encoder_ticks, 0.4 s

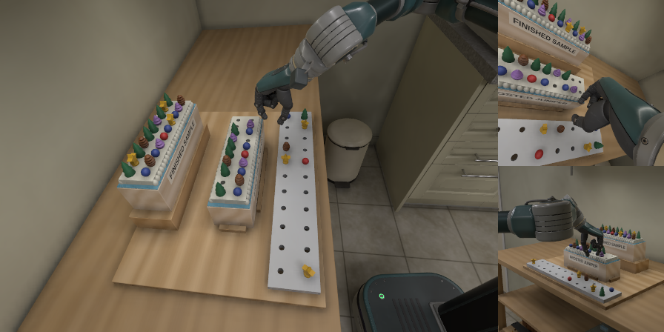R joints 110 74 -109 117 -123 77 -103, 525 -337 139, 4 -2 -100, 86 -50 4, 15, tips 15 26 124, 15 68 126, 6 43 72, -10 41 63, -22 40 57. Torso joints 667. Camera 549 146 518, 7 -66 -75, -100 1 -10
3302,2894,810,3379,645,2925,875,15,15,26,124,15,68,126,6,43,72,-10,41,63,-22,40,57,667

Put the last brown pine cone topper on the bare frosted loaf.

3252,2942,765,3442,580,2875,913,15,15,25,124,14,68,125,6,43,74,-11,41,65,-21,39,59,669
